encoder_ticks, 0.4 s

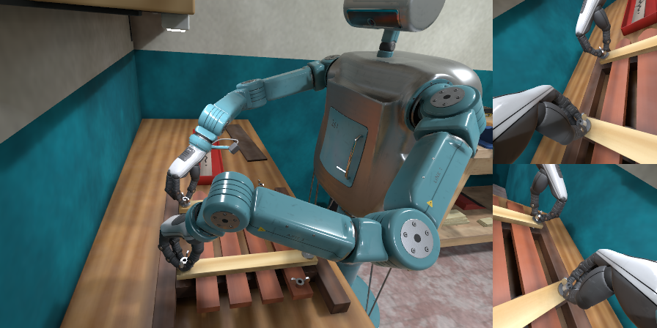R joints 80 8 -82 70 49 -55 37, 609 48 89, 3 4 -100, 86 52 5, 8, tips 16 33 124, 21 59 126, 4 54 124. L joints 56 34 -31 75 62 -72 -25, 616 263 89, 0 0 -100, -76 65 0, 9, tips 16 -33 124, 20 -59 126, 4 -55 124. Torso joints 284. Base. Camera 614 654 520, -24 -85 -47, -97 23 8
2961,2143,1118,2848,2609,1426,2473,8,16,33,124,21,59,126,4,54,124,2680,2435,1700,2904,2752,1224,1765,9,16,-33,124,20,-59,126,4,-55,124,284,0,0,2048

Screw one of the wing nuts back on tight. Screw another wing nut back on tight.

2958,2110,1105,2867,2481,1308,2726,0,18,42,122,21,50,123,4,54,124,2742,2405,1690,2766,2867,1165,1498,0,16,-42,122,20,-49,122,4,-55,124,284,0,0,2048
